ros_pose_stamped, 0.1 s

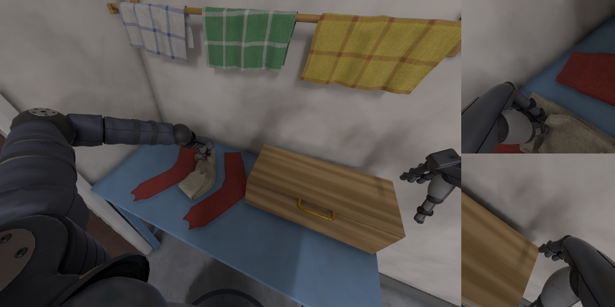R 499 -260 233, 0 0 -100, 100 0 0, 96, tips 15 -12 123, 21 106 124, 4 106 125, -13 107 122, -28 104 102. L 573 366 24, 0 0 -100, -100 -1 0, 0, tips 16 -41 126, 23 -54 126, 6 -51 127, -12 -47 122, -27 -49 109. Base. Head 25 45. Camera 124 34 589, 64 30 -71, 42 -91 0
right_pose: {position: {x: 0.4995, y: -0.2595, z: 0.2327}, orientation: {x: -0.707, y: -0.707, z: 0.000, w: 0.000}}
right_gripper: {position: 0.0960}
right_thumb: {thumb_x: 0.0149, thumb_y: -0.0120, thumb_z: 0.1231}
right_index: {index_x: 0.0211, index_y: 0.1056, index_z: 0.1242}
right_middle: {middle_x: 0.0039, middle_y: 0.1063, middle_z: 0.1253}
right_ring: {ring_x: -0.0125, ring_y: 0.1067, ring_z: 0.1216}
right_little: {little_x: -0.0282, little_y: 0.1044, little_z: 0.1022}
left_pose: {position: {x: 0.5725, y: 0.3659, z: 0.0241}, orientation: {x: -0.710, y: 0.705, z: 0.001, w: 0.000}}
left_gripper: {position: 0.0000}
left_thumb: {thumb_x: 0.0165, thumb_y: -0.0406, thumb_z: 0.1258}
left_index: {index_x: 0.0230, index_y: -0.0539, index_z: 0.1265}
left_middle: {middle_x: 0.0063, middle_y: -0.0509, middle_z: 0.1266}
left_ring: {ring_x: -0.0123, ring_y: -0.0465, ring_z: 0.1219}
left_little: {little_x: -0.0273, little_y: -0.0492, little_z: 0.1093}
base: {forward: 0.0000, left: 0.0000, turn_left: 0.000}
head: {pan: 0.435, tilt: 0.787}

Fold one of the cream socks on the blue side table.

left_pose: {position: {x: 0.5698, y: 0.3651, z: 0.0286}, orientation: {x: -0.711, y: 0.703, z: -0.006, w: 0.005}}
left_gripper: {position: 0.0006}
left_thumb: {thumb_x: 0.0199, thumb_y: -0.0815, thumb_z: 0.1040}
left_index: {index_x: 0.0187, index_y: -0.0308, index_z: 0.1151}
left_middle: {middle_x: 0.0052, middle_y: -0.0375, middle_z: 0.1188}
left_ring: {ring_x: -0.0123, ring_y: -0.0464, ring_z: 0.1219}
left_little: {little_x: -0.0280, little_y: -0.0495, little_z: 0.1093}
